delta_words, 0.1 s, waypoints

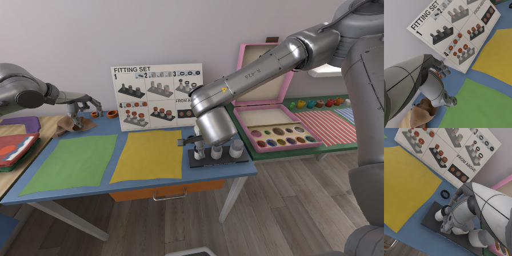R 28 427 351, 0 100 0, -14 0 99, 15, tips 16 29 122, 18 72 123, 7 48 68, -11 47 60. L -420 367 460, 0 100 0, -38 0 -93, 67, tips 12 -10 134, 26 -93 136, 7 -93 135, -11 -44 71. Base. Head -8 42. Camera 1250, 0 67 74, 100 0 0

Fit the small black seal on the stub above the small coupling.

R down 10 tipaway 1 close 14t505531488i506471485m500500500r500499501 L right 0 tipaway 0t499500500i500500500m500500500r500499499 B500500500 E501500
